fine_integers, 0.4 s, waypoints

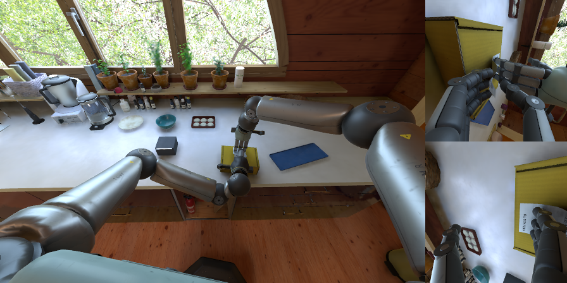R 724 -44 123, 50 4 -87, -86 -6 -50, 126, tips 0 -76 145, 23 72 147, 0 72 147, -23 73 147. L 602 -52 109, 90 -6 -43, 43 1 90, 18, tips 0 16 145, 23 -14 146, 0 -19 147, -23 -14 146. Base. Head 9 45. Camera 134 13 666, 70 11 -71, 16 -99 0
72376,-4407,12274,-19835,18535,-4908,12610,0,-7570,14479,2303,7233,14702,0,7239,14725,-2303,7273,14690,60215,-5150,10891,15416,14945,9057,1762,0,1603,14488,2303,-1444,14649,0,-1929,14656,-2303,-1438,14648,0,0,0,1578,7822

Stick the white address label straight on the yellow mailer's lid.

72396,-4442,11328,-19711,18433,-5060,12610,0,-7574,14476,2303,7504,14538,0,7584,14515,-2303,7487,14637,60006,-5125,10990,15427,14952,9045,1410,0,1622,14484,2303,-1445,14647,0,-1579,14534,-2303,-1436,14645,13,-14,4,1571,7824
